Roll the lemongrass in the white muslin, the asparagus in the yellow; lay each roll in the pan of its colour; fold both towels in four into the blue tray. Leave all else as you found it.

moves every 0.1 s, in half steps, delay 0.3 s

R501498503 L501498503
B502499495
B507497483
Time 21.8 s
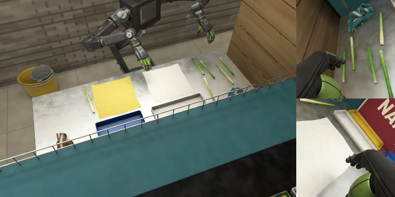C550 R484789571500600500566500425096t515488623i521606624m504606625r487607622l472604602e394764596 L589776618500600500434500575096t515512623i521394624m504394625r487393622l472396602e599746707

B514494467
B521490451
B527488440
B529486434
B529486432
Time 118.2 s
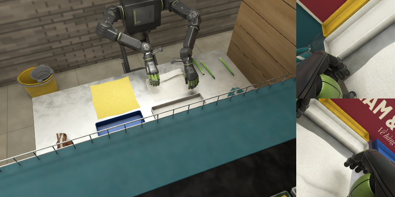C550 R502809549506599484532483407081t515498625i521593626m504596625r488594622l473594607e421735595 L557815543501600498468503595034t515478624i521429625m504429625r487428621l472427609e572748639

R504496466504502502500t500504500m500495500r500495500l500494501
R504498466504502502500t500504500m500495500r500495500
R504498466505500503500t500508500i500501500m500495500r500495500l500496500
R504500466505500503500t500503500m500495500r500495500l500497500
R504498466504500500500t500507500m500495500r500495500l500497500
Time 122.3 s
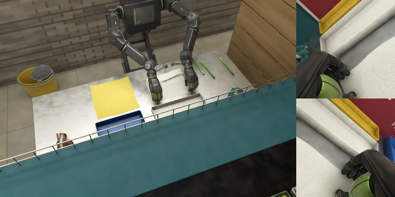C550 R505819523501600496532496405033t515523624i521571625m504571625r488571622l472574609e439751593 L557820542501600497468503595034t515478624i521429625m504429625r487428621l472427609e571751638

hold
Rt500498500
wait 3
Rt501503500i500497500m500499500r500494500l500493500 Lt501495499i500501500m500502499r500506500l500505500
Rt501512498i500493499m500497499 Lt502484497i500507499m500505499
Rt502520495i500489497m500494498r500495500 L501510503t502475493i500512498m500507498
R499508502t502519495i500491497m500494498r500497500l500497500 Lt502476492i499512497m500507498r500502500l500503500
Rt502516495i500491498m500494499r500497500l500497500 L500508504t501485495i499509498m500506499r500503500l500504500
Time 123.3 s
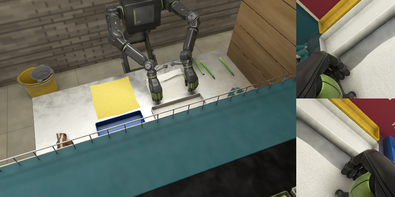C550 R505819523501600496532496405031t515524624i521569625m504570625r488568622l472570609e439751593 L557820542501600498468502595031t515476624i521430625m504430625r487432621l472429609e571752638

R498504504t500507498i500496499r500496500l500497500 Lt500498501i500503500r500504500l500505500
R498504504t499498501i500499501m500499501r500496500l500497500 L499506506t499506503i500500501m500501501r500505500l500505500
R498506504t499494503i500501501r500496500l500497500 Lt499508503i500499501m500500501r500505500l500504500
Rt499492504i500502502m500501502l500497500 L500510504t499508503i500498501m500500501l500503500
R498508504t499493503r500498500l500497500 Lt500507503i500497501
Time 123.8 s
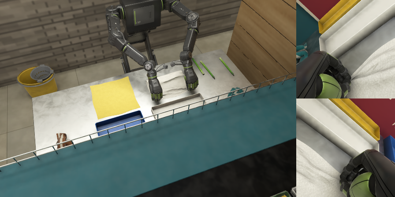C550 R505820522501600496532496405000t517546619i521557622m504561623r488563622l472564609e439751593 L557821542501600497468503595000t517452618i520442623m504440623r487437621l472435609e571752638

R498510504t499494502r500498500 Lt500506503i500496502m500499502
Rt499494502m500500501r500498500l501498500 Lt500506502r500501500l501501500
Rt499493502i500503501m500501501r500499500 Lm500498501r500500501
Rt499491502i500505501m500502501r500503500l500503500 Lt499507502i501497501m500497501r500497500l500497500
Rt499489503i501507502m500504502r500507500l500507500 Lt499508502i501496501m500496501r500494500l500494500
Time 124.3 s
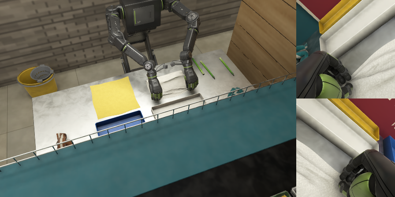C550 R505820522502600495532495405003t516541621i521557624m504560624r488558622l472560609e439751593 L558821542501600497468503595005t516461622i520441624m504440624r487442621l472440609e571752638

Rt499489503i501507502m500505502r500507500l500508500 Lt499508502i500495501m500496501r500494500l500493500
Rt499487503i501508502m500506502r500505500 Lt499509502i500495501m500496501r500496500
Rt499486504i500508502m499506502 L500512504t500510502i500496501m500496501
R498510504t499485504i500508502m499506502 Lt500510502i500497501
Rt499484503i500507501 Lt500510502
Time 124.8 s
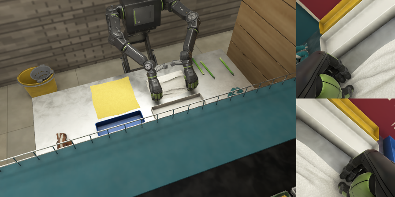C550 R505820522502600495532495405007t516539622i521559624m504561624r488564622l473566609e439751593 L558820542501600497468503595013t515465623i521437625m504437625r487436622l473434609e571752638

Rt499492502i500499500m500499500r500498500l500498500 L499512506t500500501i500501500m500501500r500505500l500506500
Ri500496499 Lt501491498i500506498m500503499
R497512505t500502500r500495500l500495500 L499510506t502484495i500510497m500505498
Rt501509497i500494498m500497498r500495500l500495500 Lt502484494i500509497m500505498r500502500l500502500
R498510504t502517494i500491497m501495498 L499508502t502484493i500508497m500505498r500502500
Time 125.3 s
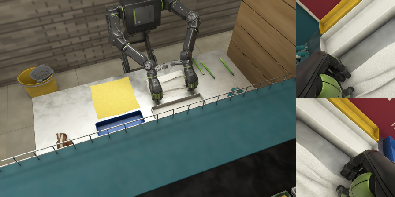C550 R505819522502600496532495405019t515532624i521566626m504565626r488564622l472566609e439751593 L557820542501600497468503595017t515467624i521436625m504435625r487438622l472436609e571752638

Rt502523491i499488496m501493498 Lt501486494i499507498m500504499l500501500
L498508504l500501500
Rt501510496i500493498r500499500l500499500 Lt501488495r500502500l500502500
R499506502t502506498i500493498m500499500r500498500l500498500 Lt501491497m500501501l500502500
R499508502t500483506i500503502m499504503r500502500l500502500 Lt500495498i500505499m500500501r500502500l500502500
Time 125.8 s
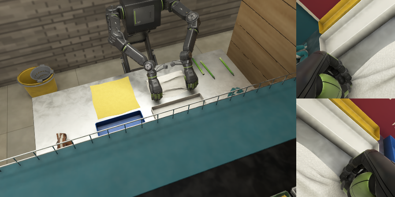C550 R505820522501600496532496405000t516549618i521557623m505557623r488559622l472561609e439751593 L557821542501600497468503595000t517456620i521443623m504443622r487442622l472439609e571752638

Rt500487505i500505502m499504502r500498500l500498500 Lt501491496i500508498m500501500r500502500
Rt501496502i500503501m500502501 L500512504t501491496i500507498m500501500l500502500
Rt501506498i500499499m500500501 L500512504t501492497
Rt501508498i500497499m500499500 Lt500493498i500506499
Rt502513495i500493498m500497499 Lt501486494i500510497m500502499r500501500
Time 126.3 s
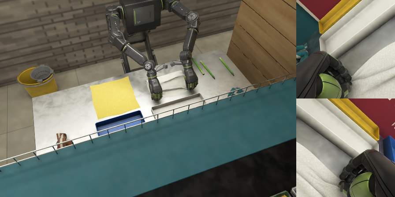C550 R505820522502600495532495405002t515541622i521558624m504558624r488558622l472560609e439751593 L557821542501600497468503595000t516456621i520443624m504444623r487444622l472442609e571752638

R498510504t502516492i499491497m500497499 Lt502483492i500511496m500503499
Rt502516492i499490496m500497499l500499500 Lt502482491i499512495m500504499r500501500l500501500
Rm500497499r500499500 L500510504t502486493i499510496r500501500
hold
R499498502500500500500 L499498502500500500500i499511496r500501500
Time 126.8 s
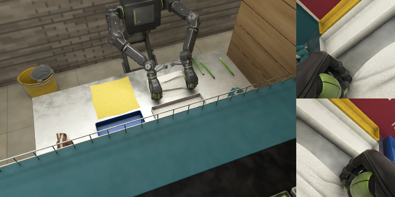C550 R505820522502600495532495405000t515550620i521557624m504555623r488556622l472558609e439751593 L557821542501600497468504595000t515451619i521445624m504445623r487446622l472444609e571752638

Rt503514493 Ll500501500
Ri500489496 Lt504487494m500504499r500501500
Rm500497499l500499500 Li500512495
Rr500499500 Li500513495
R501500503 Lt504486493m501504498r500501500l501501500
hold
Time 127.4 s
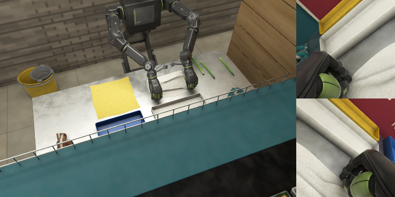C550 R505820522502600495532495405000t515550620i521557624m504555623r488555622l472557609e438751593 L557820542501600496468504595000t514450619i520444624m504446624r487447622l472445609e571751638

Rt500492505i499500501m500499502r500495500l501495500
hold
Rt500496504i499499502m500498502r500495500l500495500
R498500504t500500502i500497501m500497501r500496500l500496500
R498498504t500501501i500494500m500496501 L499496502
R497494505i500492499m500494500 L500490504
R499488506i500491498 L499484506
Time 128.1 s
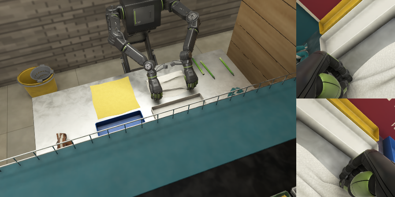C550 R506820522502600495532495405000t515546624i521558626m504553625r488550622l472551609e439751593 L557820542501600497468504595000t515450619i521445625m504446624r487448622l473446609e571751638

R499482506t500505499m501497499 L499478506
R498478508t501517494i499490496m501495497 L497478505
R498482508t503527489i498485494m501493496 L497482505
R498486504t504532485i497482492m501491495 L500486504
R499492502i497482492
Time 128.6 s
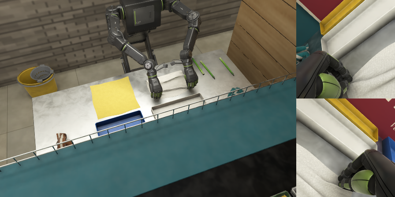C550 R505817523502600495532495405000t515544625i522553626m504548626r488547622l472549609e437749593 L557818542501600497468503595000t515450619i521445625m504446624r487448622l473446609e572749639

Rm501492495
Rt503521489i494486494
Rt500488502i497500500m500504500r500504500l500504500
hold
Rt503488503
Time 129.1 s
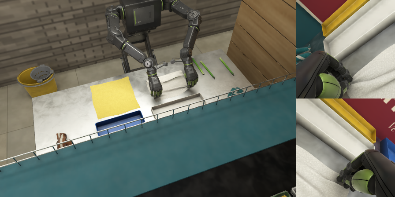C550 R505815523502600495532495405000t515555622i524550625m504546625r488547622l472549609e437748593 L557816543501600497468503595000t515450619i521445625m504446624r487448622l473446609e573748639

Rt501496500i500495498m501501500
R500498504t500496500i500497499m500502501
Rt499492501i501500500m500503502
Rt499493501m499503502
Rt498493501
